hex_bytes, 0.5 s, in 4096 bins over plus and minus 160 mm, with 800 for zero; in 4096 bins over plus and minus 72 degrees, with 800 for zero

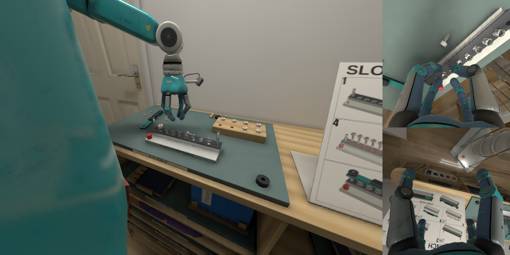R 348 -47 -52, 0 100 0, -57 0 82, 126, tips 0 -73 123, 72 0 123, 0 72 123, -72 0 123. L -51 167 398, 2 100 -8, 92 -5 -38, 25, tips 0 19 123, 19 0 123, 0 -19 123, -20 0 123. Base. Head 55 28. Camera 270, 0 47 88, 100 0 0

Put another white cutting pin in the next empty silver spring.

80080080080080080000080080080080080080080080080080080080091791D86D7DF783329CCA800800800800800800800800800800800800800800800800800
